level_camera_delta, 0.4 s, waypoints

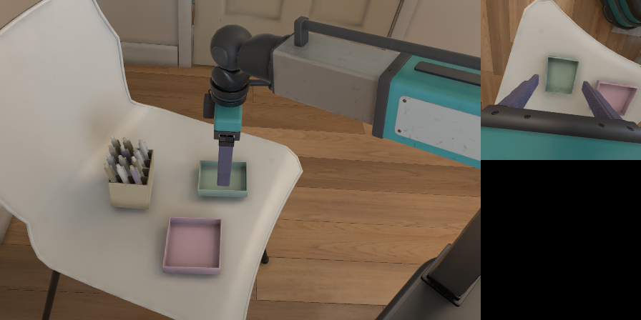R 30 721 649, 1 100 -2, -1 -2 -100, 102. Camera 1252, 6 74 67, 100 -9 0

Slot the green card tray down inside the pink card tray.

R500543499500500497500
